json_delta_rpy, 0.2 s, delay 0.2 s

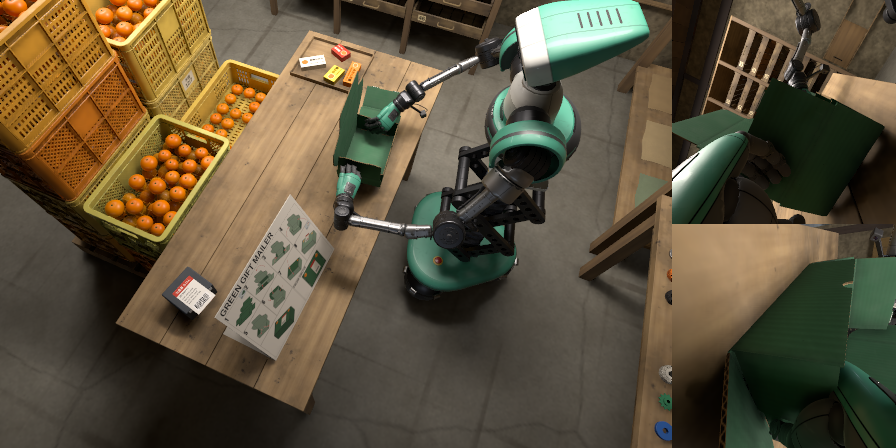R 500 -118 25, 71 -10 -69, 9 99 -5, 0, tips 15 38 124, 21 53 125, 4 53 125, -13 52 121, -28 50 109. L 529 197 96, 34 -59 -73, 27 81 -53, 41, tips 15 -19 124, 21 -75 125, 4 -75 125, -12 -76 121, -28 -78 109. Base. Camera 380 1030 1409, 10 -45 -89, -97 -24 1

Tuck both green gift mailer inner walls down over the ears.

{"left": {"position": {"x": -2.3, "y": -26.1, "z": -6.9}, "rotation": {"roll": 3.0, "pitch": 0.1, "yaw": 1.5}}}
